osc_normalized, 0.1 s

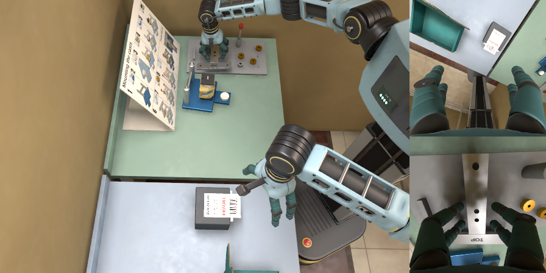R 291 -654 35, -14 7 -99, -85 49 16, 46, tips 19 -31 131, 19 31 131, -19 31 131, -19 -31 131. L 519 32 386, 0 0 -100, 0 -100 0, 112, tips 19 66 131, 19 -66 131, -19 -66 131, -19 66 131. Camera 774 197 1139, -22 -42 -88, -90 43 2

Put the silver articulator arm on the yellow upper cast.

[0.000, 0.000, 0.000, 0.000, 0.000, 0.000, 0.21, 0.005, 0.019, 0.002, 0.000, -0.020, 0.002, 0.000, -0.020, 0.000, 0.000, 0.020, 0.003, 0.000, 0.000, 0.000, 0.000, 0.000, 0.000, -1.00, 0.000, 0.000, 0.000, 0.000, 0.000, 0.000, 0.000, 0.000, 0.000, 0.000, 0.000, 0.000]
